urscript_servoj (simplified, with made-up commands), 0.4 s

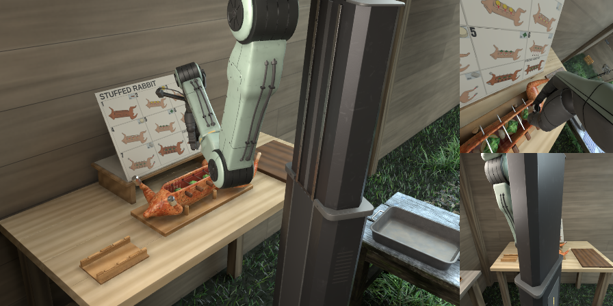R joints 82 10 113 -20 -104 32, 102 -475 200, 5 20 -98, -54 -82 -19, 8, tips 20 37 149, 21 74 151, 8 53 83, -14 50 74. Torso joints 831. Base. Camera 409 869 839, -27 -86 -44, -96 28 4
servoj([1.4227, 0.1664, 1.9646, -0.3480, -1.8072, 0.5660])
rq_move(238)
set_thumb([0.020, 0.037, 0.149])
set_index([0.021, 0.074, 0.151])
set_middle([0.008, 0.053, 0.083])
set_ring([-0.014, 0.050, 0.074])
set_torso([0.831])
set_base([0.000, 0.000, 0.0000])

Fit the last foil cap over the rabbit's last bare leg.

servoj([1.6511, 0.3049, 1.7667, -0.3066, -1.8554, 0.5368])
rq_move(255)
set_thumb([0.021, 0.042, 0.148])
set_index([0.021, 0.068, 0.149])
set_ring([-0.014, 0.050, 0.073])
